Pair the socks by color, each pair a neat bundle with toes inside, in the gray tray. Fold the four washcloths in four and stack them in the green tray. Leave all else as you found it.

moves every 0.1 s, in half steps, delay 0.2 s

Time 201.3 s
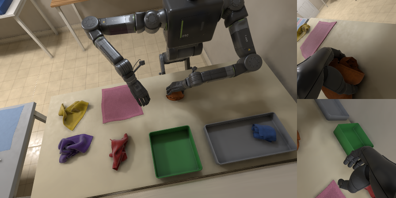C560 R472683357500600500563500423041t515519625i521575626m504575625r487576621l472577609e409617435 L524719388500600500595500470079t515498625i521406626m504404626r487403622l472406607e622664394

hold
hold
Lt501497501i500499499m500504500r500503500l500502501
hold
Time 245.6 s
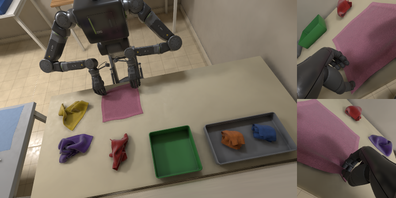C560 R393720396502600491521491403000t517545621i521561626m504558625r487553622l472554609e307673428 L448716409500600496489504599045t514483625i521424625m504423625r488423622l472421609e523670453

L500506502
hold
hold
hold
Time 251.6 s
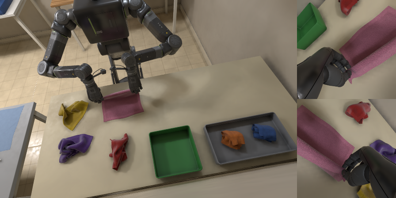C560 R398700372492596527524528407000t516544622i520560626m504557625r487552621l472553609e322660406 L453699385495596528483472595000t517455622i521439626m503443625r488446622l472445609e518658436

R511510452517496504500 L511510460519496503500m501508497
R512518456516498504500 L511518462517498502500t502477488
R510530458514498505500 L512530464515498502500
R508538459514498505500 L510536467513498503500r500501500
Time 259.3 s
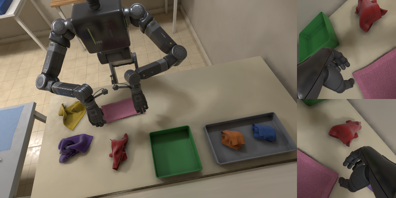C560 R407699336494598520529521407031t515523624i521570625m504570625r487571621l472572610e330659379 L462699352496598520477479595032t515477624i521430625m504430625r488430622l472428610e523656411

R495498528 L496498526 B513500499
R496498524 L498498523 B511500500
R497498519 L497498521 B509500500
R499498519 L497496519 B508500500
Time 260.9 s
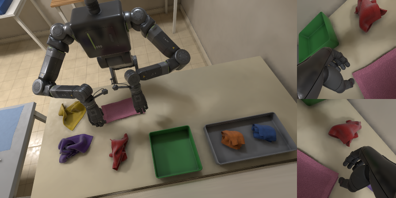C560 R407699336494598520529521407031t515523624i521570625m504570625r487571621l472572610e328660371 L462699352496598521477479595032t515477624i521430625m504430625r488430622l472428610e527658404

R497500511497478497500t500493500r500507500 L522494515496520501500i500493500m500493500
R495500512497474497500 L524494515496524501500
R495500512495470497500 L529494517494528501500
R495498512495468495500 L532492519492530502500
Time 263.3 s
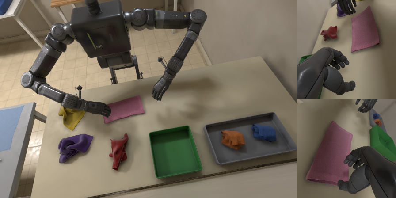C560 R403706350503600501600497508046t515516624i521577625m504578625r487578622l472580610e310656381 L496694373501600501579499561047t515484624i521423625m504422625r488422622l472420610e552632451

R496508507499480496500 L516498513499516502500
R498506507501484498500 L511496510500512500500
L505498505500506500500
R498500500500498500500
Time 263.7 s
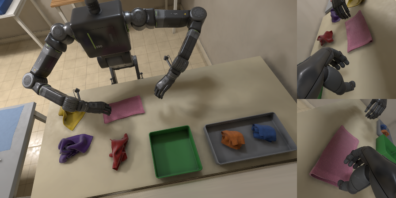C560 R403708352505600501597495524046t515516624i521577625m504578625r487578622l472580610e311657381 L500694375500600500586501551047t515484624i521423625m504422625r488422622l472420610e553630453

hold
R498498500
hold
hold
hold
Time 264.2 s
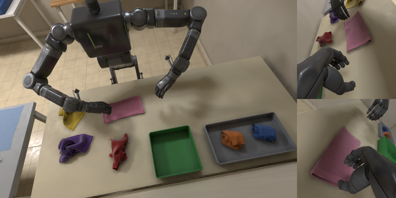C560 R403708352505600501596495526046t515516624i521577625m504578625r487578622l472580610e312657380 L500694375500600500587501549047t515484624i521423625m504422625r488422622l472420610e553629454

R498500499 L498498499
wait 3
R499506502500498500500
R499512504
R500520506500496500500
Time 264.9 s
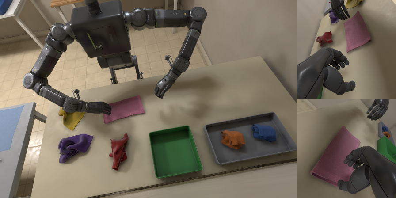C560 R403708352505600501596495526046t515516624i521577625m504578625r487578622l472580610e312657380 L500694375500600500587500549047t515484624i521423625m504422625r488422622l472420610e553630454

R500524508500496500500
R500526508500494500500
R498526509
R498522507500496500500
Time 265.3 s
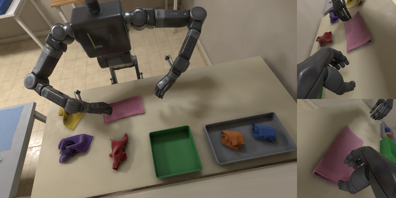C560 R403712353505600502596495529046t515516624i521577625m504578625r487578622l472580610e312659381 L500694375500600500587501549047t515484624i521423625m504422625r488422622l472420610e553630454

R498516507
R499508502
hold
hold
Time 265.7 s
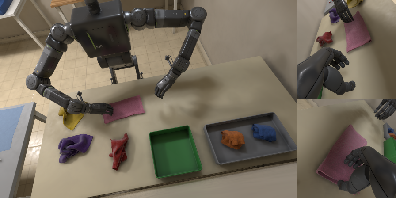C560 R403716354505600502595495531046t515516624i521577625m504578625r487578622l472580610e313661382 L500694375500600500587501549047t515484624i521423625m504422625r488422622l472420610e553630454

R500498500
hold
R498500500
R498502500
R498506500
R500506500
R500508500
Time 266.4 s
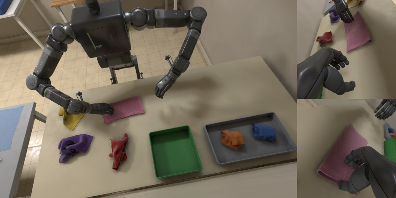C560 R403717354505600502595495531046t515516624i521577625m504578625r487578622l472580610e313661382 L500694375500600500587500549047t515484624i521423625m504422625r488422622l472420610e553630454

R500506500
R498506500
R498506500
R498508500
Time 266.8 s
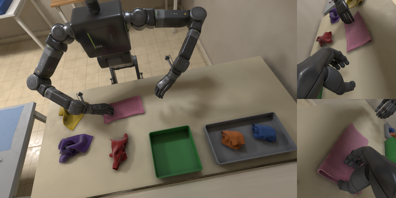C560 R403719354505600502595495531046t515516624i521577625m504578625r487578622l472580610e313662382 L500694375500600500587500549047t515484624i521423625m504422625r488422622l472420610e553630454

hold
R500506500t500501500r500496500l500496500
R500506502t501511499i500495500m500498500r500494500l500495500
R502506501t502522496i500489498m500495499
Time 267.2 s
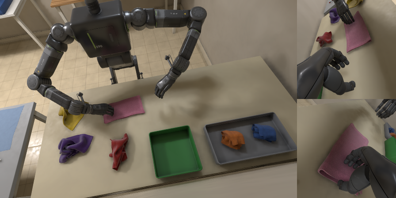C560 R403719354505600501595495531046t515516624i521577625m504578625r487578622l472580610e313662382 L500694375500600500587501549047t515484624i521423625m504422625r488422622l472420610e553630454

R503506503502498500500t503532491i499483496m500491498r500497500l500497500
R502504501t502526491i499483496m500490498r500496500l500496500
R502504501500500500500t501515494i500487497m500492499r500494500l500494500
R502504501t501510497i500488498m500493500r500494500l500494500
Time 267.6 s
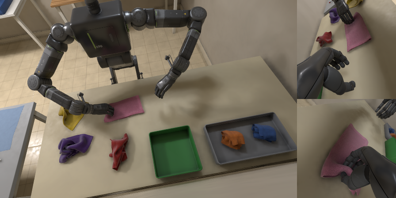C560 R404719355505600502595494532011t517542619i520566623m504570623r487572621l472574610e314663382 L500694375500600500587501549047t515484624i521423625m504422625r488422622l472420610e553630454

R502506501m500494500r500495500l500495500
R502506501500500500500t501513495i500488497m500493499r500496500l501496500
R502506501i500488497m500493499r500496500l501495500
R503506503t501515493i500487496m500493498r500497500
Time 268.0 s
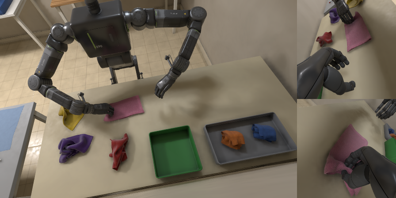C560 R405719355506600502595494532006t518543619i521563624m504565624r487565621l472567610e314663382 L500694375500600500587501549047t515484624i521423625m504422625r488422622l472420610e553630454

R503506503t501516493i499486496m500493498r500497500
R503504503t500517492i499486495l500498500
R502504501502500500500t500518492i499486495m501493498r500498500
R504506501i500485495l500498500
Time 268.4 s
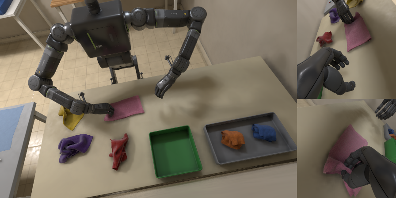C560 R406719355506600502595494531005t518542620i520562624m504563624r487561622l473563610e315663382 L500694375500600500587501549047t515484624i521423625m504422625r488422622l472420610e553630454

R505506503t501518492r500499500
R505504503t501519492m500493498r500499500
R503504503i500484495r500499500l500499500
R503506503t501520491m500492497r500498500
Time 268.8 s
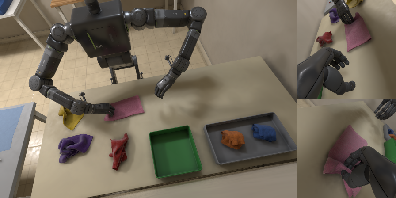C560 R407719355507600502595493531004t518543620i521561625m505562624r487559621l473561610e315664381 L500694375500600500587500549047t515484624i521423625m504422625r488422622l472420610e553630454

Ri499483494l500498500
Rt500521490m500492497r500498500
R499504502
Ri499483494
R498504500500500500500m501492497
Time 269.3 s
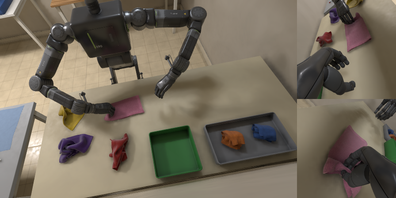C560 R407719356507600502595493531003t518543621i521561625m504561625r487557622l473558610e316664381 L500694375500600500587501549047t515484624i521423625m504422625r488422622l472420610e553630454

Rl500499500
Ri500482493m501491497r500499500
hold
R500504502t501522490
R503492503499500504500
R507480504498500507500r500499500
R512466505496500509500t500522489i498481493m500491496l500499500
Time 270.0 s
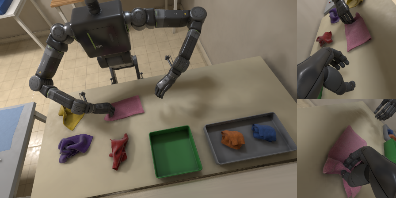C560 R408719356507600502595493531003t519543621i522561625m505561625r487556622l473557610e316664381 L500694375500600500587501549047t515484624i521423625m504422625r488422622l472420610e553630454

R516456504497500511500r500499500
R520450505497500513500
R524452506497500513500
R529452507495502514500t501523489m500491497r500499500
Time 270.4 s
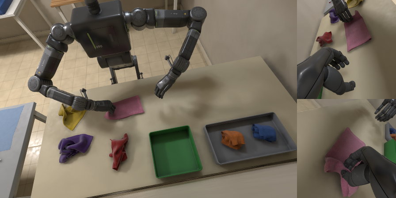C560 R410712356500600500595500531003t518543622i520562626m504560625r487555622l472557610e317661378 L500694375500600500587500549047t515484624i521423625m504422625r488422622l472420610e553630454

R533452510496502516500
R540456511496502516500i500480492m500490496l500499500
R544462512496500516500t501524488m501490496r500499500
R546478511494502516500
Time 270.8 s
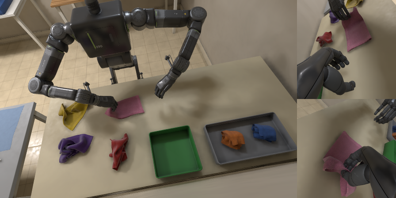C560 R416703358490599497595511530003t518543622i520561626m504560625r487554622l472556610e324658372 L500694375500600500587500549047t515484624i521423625m504422625r488422622l472420610e553630454

R548490513494502518500
R553498514493502520500l500499500
R555500515493502522500
R555502515493502522500
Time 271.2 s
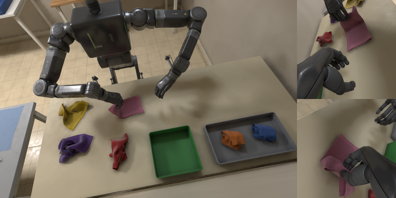C560 R425699360478597494593523529003t519543622i523561626m504560625r487553622l472555610e336655365 L500694375500600500587500549047t515484624i521423625m504422625r488422622l472420610e553630454

R553504516493502522500
R551510516493500520500i497480492r500499500
R548516513494500518500e583488494
R545528514494502518500
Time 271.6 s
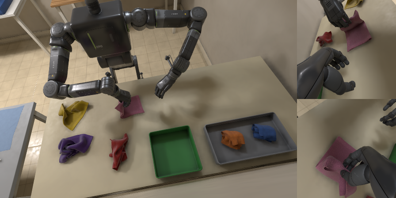C560 R436700363462592489588539526003t519542622i523561626m504559625r487553622l472555609e354653360 L501694375500600500587500549047t515484624i521423625m504422625r488422622l472420610e553630453

R542536512494502516500
R538540511496502516500
R531538509497500513500
R527536508496500509500
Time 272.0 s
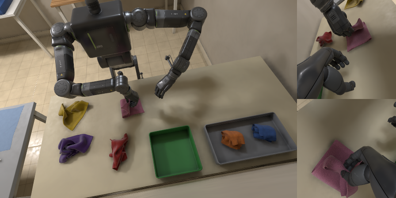C560 R445706365451586486583551524002t518542623i520560626m504559625r487553622l472555609e370652360 L500694375500600500587500549047t515484624i521423625m504422625r488422622l472420610e553630453

R525534508498500507500
R520530507
R514522505499500502500
R505512503
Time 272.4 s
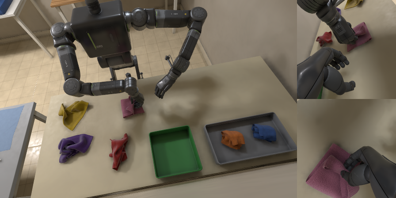C560 R451713367445582485579557523003t518542623i520560626m504559625r487552622l472555609e380654363 L500694375500600500587500549047t515484624i521423625m504422625r488422622l472420610e553630453

R500504502
R498500500
hold
hold
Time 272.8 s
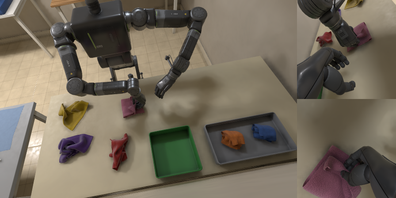C560 R452716367444582485579558522003t518542623i520560626m504559625r487552622l472555609e383655364 L500694375500600500587501549047t515484624i521423625m504422625r488422622l472420610e553630453

R497498505500498500500
R494498510500496500500
R492498510500494498500
R492498510500494498500
Rt500516492i500487495m500496497r500504500l500504500
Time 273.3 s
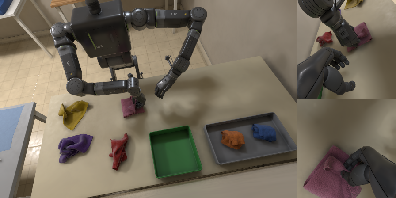C560 R452715368445582484578557524002t518542623i520560626m504559625r487552622l472555609e383656364 L500694375499600500587501549047t515484624i521423625m504422625r488422622l472420610e553630453

R497498503500498498500t498497499i501500498m500505499r500511500l500509500
R498498500t497483502i501508500m500510500r500515500l499514500
Rt497481502i501509500m500510500r501510499l500512500
R500496502t498483502i501508501m500507501r500508500l501508500
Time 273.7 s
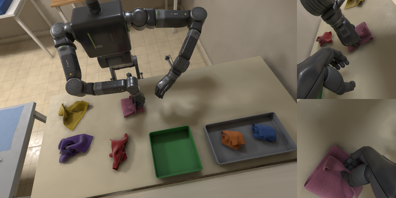C560 R451715369446583482578556526008t517539622i520562625m504563625r487560622l472561610e382656364 L500694375499600500587501549047t515484624i521423625m504422625r488422622l472420610e553630453

R500496502501500498500t500494500i500503500l501504500
Rt501500500m500503501
R498496500t500502500
R500494500500500498500
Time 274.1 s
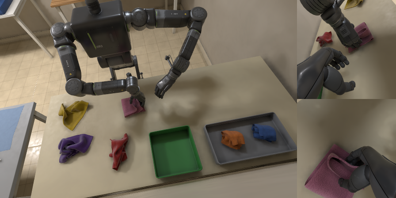C560 R452715369447583483579556526033t515522624i521570625m504570625r487570622l473572610e382656364 L500694375500600500587501549047t515484624i521423625m504422625r488422622l472420610e553630453

R500494500m500501500
R502494501501500496500
R503494503502500493500m500499500
R507492504504500491500
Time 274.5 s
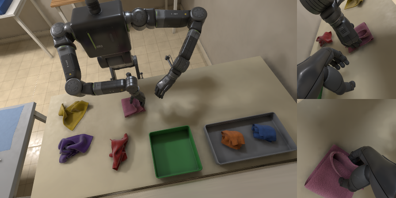C560 R452714369448584482580555526032t515523624i521570625m504572626r487571622l473572610e381656364 L500694375500600500587501549047t515484624i521423625m504422625r488422622l472420610e553630453

R514490505503500489500
R518488508503500487500m500499500
R520488507505500486500
R516484506504500484500
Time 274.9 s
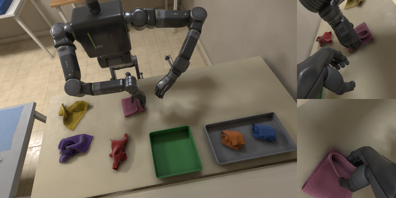C560 R455713370454587484583549527032t515523624i521570625m504571626r487571622l473572610e380656364 L500694375500600500587500549047t515484624i521423625m504422625r488422622l472420610e553630453

R512478505506500482500
R507468504507500480500
R507458504509500477500
R505452503509500477500
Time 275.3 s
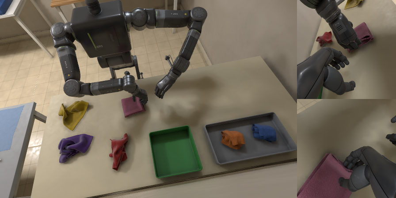C560 R458710371464592488588538529032t515523624i521570625m504570626r487571622l473572610e378657364 L501694375499600500587501549047t515484624i521423625m504422625r488422622l472420610e553630453

R505452503507500478500e473494492
R502458501506500482500
R502466501504500484500
R500480502
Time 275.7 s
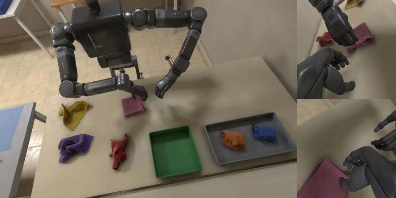C560 R460702372477597492592524530032t515523624i521570625m504570626r487571622l473572610e373657363 L500694375499600500587501549047t515484624i521423625m504422625r488422622l472420610e553630453

hold
hold
R498498500
hold
R491498498501500498500t500495500i500505500m500506500r500506500l500506500
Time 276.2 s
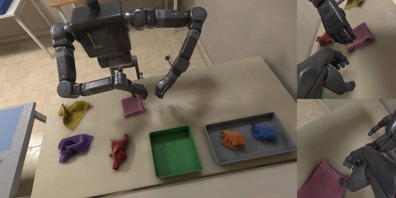C560 R461698372483598494594517531032t515523624i521570625m504570626r487571622l473572610e370657362 L500694375499600500587501549047t515484624i521423625m504422625r488422622l472420610e553630453

R480502495502500493500t500493500i500508500m500508500r500508500l500508500
R467506490504500491500i500506500
R454508489503500489500
R447508484505500486500t500498500
R442510483504500484500
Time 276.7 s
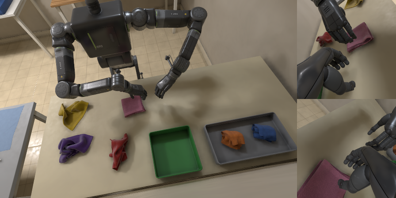C560 R458699371487599496594514531044t515518624i521577625m504577626r487578622l473579610e365659363 L501694375499600500587501549047t515484624i521423625m504422625r488422622l472420610e553630453

R444512483506500482500
R445514485506500482500
R451516483506500482500
R457518486506500482500
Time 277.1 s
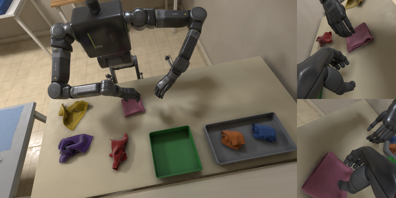C560 R448701368498600499595503531047t515516624i521577625m504578626r487578622l473580610e350663365 L500694375499600500587501549047t515484624i521423625m504422625r488422622l472420610e553630453

R464522488506500484500
R469528491503500489500
R473534490502500493500
R475540492502500493500
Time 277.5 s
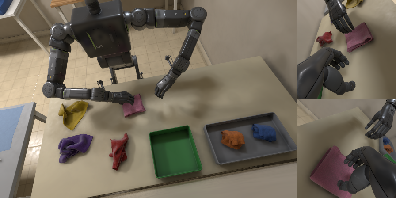C560 R440705365510599503594489531047t515516624i521577625m504578626r487578622l473580610e338667371 L500694375500600500587501549047t515484624i521423625m504422625r488422622l472420610e553630454

R480540493502500493500
R484534496
R489522497501500498500
hold
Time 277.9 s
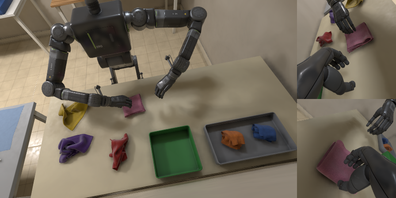C560 R435712363515599505594484531047t515516624i521577625m504578626r487578622l473580610e333670375 L500694375499600500587501549047t515484624i521423625m504422625r488422622l472420610e553630454

hold
R498498499
hold
hold
R500502500
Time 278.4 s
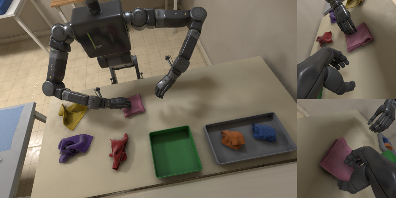C560 R434715363516599506594483531047t515516624i521577625m504578626r487578622l473580610e332671377 L500694375500600500587501549047t515484624i521423625m504422625r488422622l472420610e553630454

R500504500
R500506502
R499504502
R499506502
R498506500
